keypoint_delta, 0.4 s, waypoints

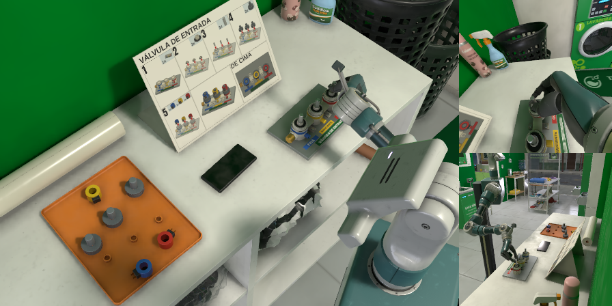R 307 1118 1046, -41 67 62, 83 0 55, 0, tips 15 37 124, 16 58 125, 7 45 63, -10 43 56, -22 42 51. Base. Camera 2127, 0 81 58, 100 -1 0

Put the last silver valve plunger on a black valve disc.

R500506500t502515495i502486495m500500500r500500500l501499500 B500500500
